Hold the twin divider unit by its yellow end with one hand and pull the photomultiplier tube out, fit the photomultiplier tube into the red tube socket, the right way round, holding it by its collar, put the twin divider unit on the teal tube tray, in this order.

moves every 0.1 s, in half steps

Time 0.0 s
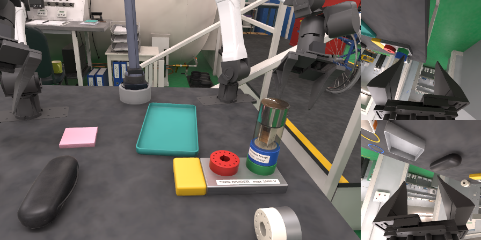C528 R422554355524567429570539560075 L577559397481571432598513486075

R500500500500500500460
R507500501501502496460 L497500500503498500500
R519498502502502491460 L493498502509496502500
R537498505506506484460 L488494505516490503500
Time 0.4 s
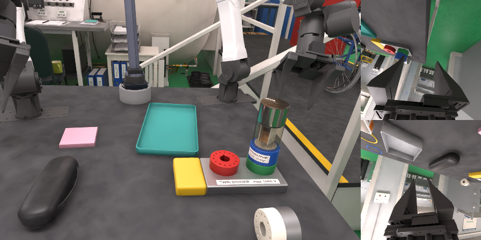C528 R424555355526567430571536560019 L577559397481573434598514488075

R556496505508510475469 L480492509525484505500
R569494505508512468500 L473492511532480503500
R574494504511512465500 L468492510534476502500
R576494505514512465500 L467494509534474500500
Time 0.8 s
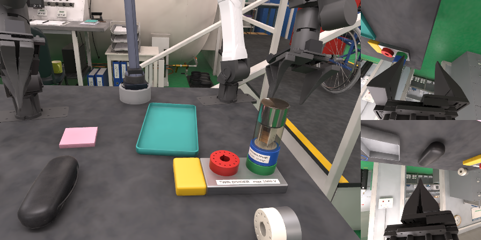C528 R436554357534566433580517557000 L572557398488584446599516504075

R576496505514514465500 L466496506532472495500
R575498507515514466500 L466496503530470491500
R576500508515512466500 L466494500526470488500
R577500507517512467500 L464494496523468485500
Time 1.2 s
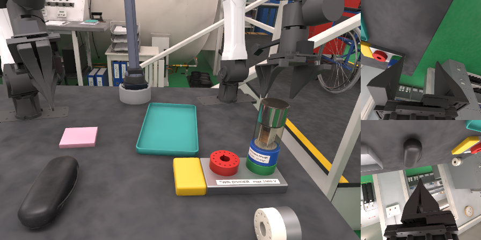C528 R450554358543564437585493551000 L565556398502592461597508525075

R577502507518512466500 L464494494518468481500
R577502507520512467500 L463494488513468477500
R580502506522512467500 L464494484508468475500
R579504508523510469500 L465496479502468473500
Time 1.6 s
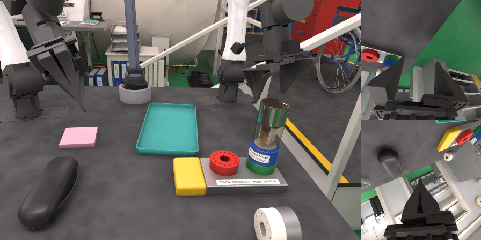C528 R464555360551563442585469542000 L558555395523593470589493544075

R579504508523510469500 L466498475497470472500
R579506508524510468500 L465500471492472472500
R579508508525510469500 L464500465487474471500
R579508508527510470500 L464500462482476472500
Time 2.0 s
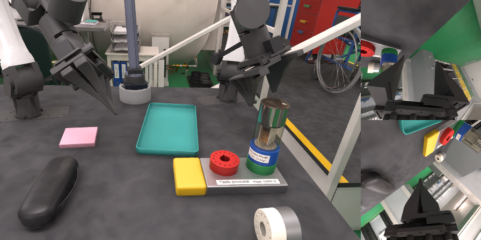C528 R478557361560561448580448531000 L551556389544585470578481560075

R580510509529510472500 L466498459476478472500
R580512509529510472500 L468500458472482474500
R579516508529508472500 L467500455468484476500
R577518507529508474500 L466500454467486478500
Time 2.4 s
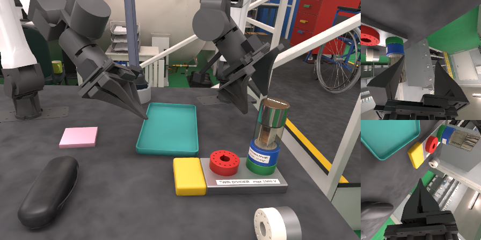C528 R492560363567559455571431515000 L545556381560570462567482572075

R575518507529508477500 L469500453464488481500
R570518500522506482500 L470502452463492482500
R563518492516504487500 L470502449460494485500
R551518488509502492500 L478508451463496488500
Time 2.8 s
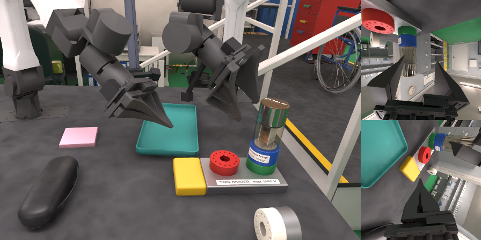C528 R504564362571558460564423502000 L539556373569554451561493579075

R536514488 L490514453469498490500
R523508491 L500518459479500493500
L510518469
L512514482
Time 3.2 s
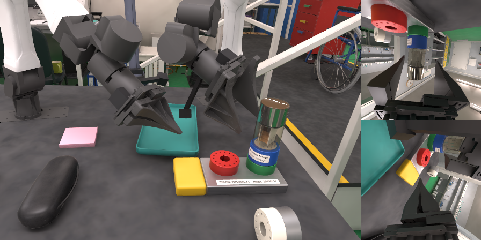C528 R507566361571558461564423501000 L540559366571545446561500579075

R504498501 L509508492498500499500
hold
hold
R506500499 L501502498
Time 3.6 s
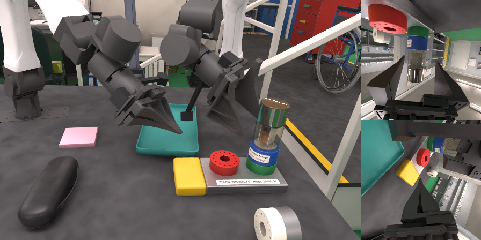C528 R507566361571558461563423501000 L540560366571545445561501579075

R509508495 L499504494497500503500
R515518489500496500500 L499508492495498506500
R524532481499494502500 L501518483493498512500
R530544473496492502500 L506524474493498515500
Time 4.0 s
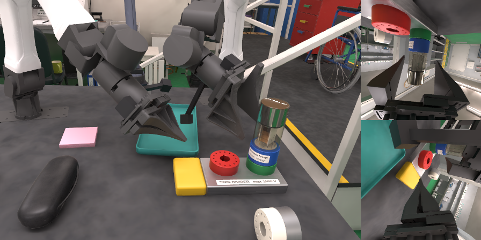C528 R510570359572559462564423503000 L541562363569546445560506580075

R532552467496490502500 L514532470494500513500
R531550469496490502500 L523536472495500509500
R523544478496494502500 L523532478
R513538487497496503500 L519526480
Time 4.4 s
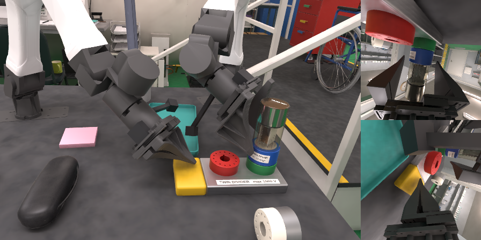C528 R515579354572559464565425507000 L544567359567548443559512580075

R500536497501498506500 L514518486
R485544506503498513500 L508512491
R462562515508500525500 L504506495
R443584525512500536500
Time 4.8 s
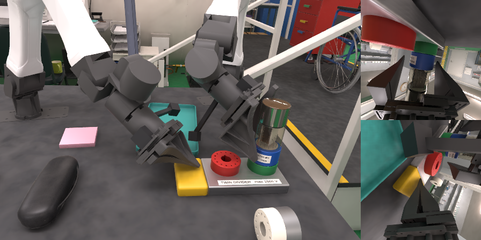C528 R516580353574557464564424509000 L546569357567548444559512580075

R424606536519500547500
R408626543521500556500
R391644550525500567500
R376660556529500575500
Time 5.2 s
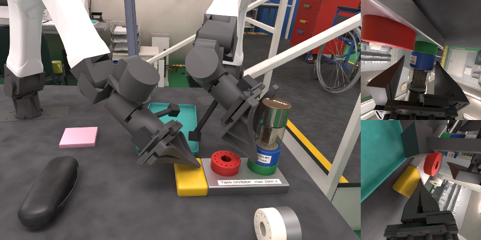C528 R515583354573559465565424508000 L546569357567548444559512580075

R370658557529500578500
R364660561529500581500
R360660563529500584500
R358660562
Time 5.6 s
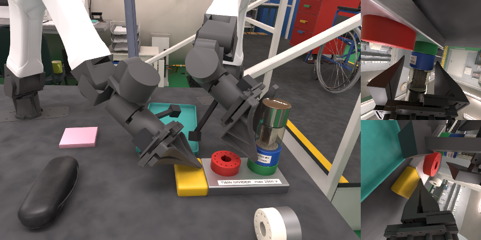C528 R516584353573558465564424508000 L546569357567548444559512580075

hold
hold
L506500499
L511500499
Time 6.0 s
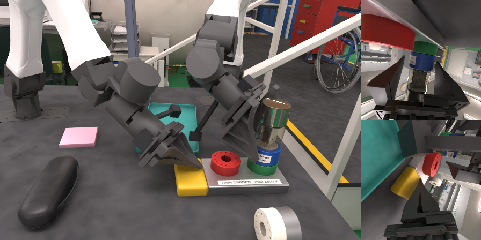C528 R516584353573558465564424508000 L547569357567548444559511580075

hold
hold
hold
L498498499500502500460
L498498499500502500460
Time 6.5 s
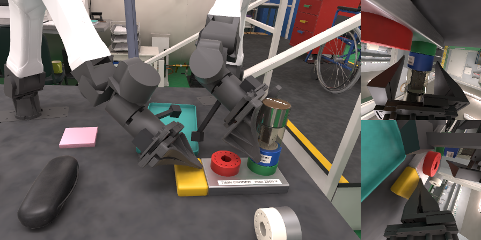C528 R516584353573558465564423508000 L548569357567548444559511580066

L498498499500500500460
L500498500500500500490
L501498498500500500490
L500498500500500500490
L500496497497500500500
L506482489491496498500
L508466481480492496500
L512454476470490499500
L517446473463488501500
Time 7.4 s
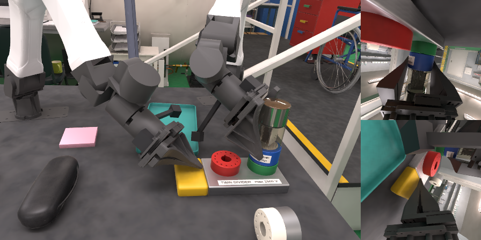C528 R516584353574558465564423507000 L548568357567547443559512580055

L514446470475488492500
L510448469486488486500
L513448472475488492500
L518448476460488501500
